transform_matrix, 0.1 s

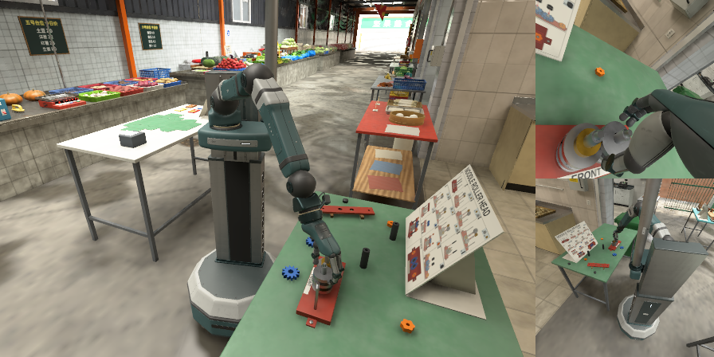R 625 420 91, 0 0 -100, 81 58 0, 60, tips 15 9 125, 24 84 126, 6 84 126. Base. Camera 1241 354 652, -89 -13 -44, -15 99 1
matrix: -0.581 0.814 -0.001 0.625 0.814 0.581 -0.002 0.420 -0.001 -0.002 -1.000 0.091; gripper: 0.060; thumb: 0.015 0.009 0.125; index: 0.024 0.084 0.126; middle: 0.006 0.084 0.126
base: 0.000 0.000 0.000

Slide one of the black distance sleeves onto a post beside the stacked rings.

matrix: -0.580 0.815 0.000 0.622 0.815 0.580 -0.004 0.421 -0.003 -0.003 -1.000 0.122; gripper: 0.061
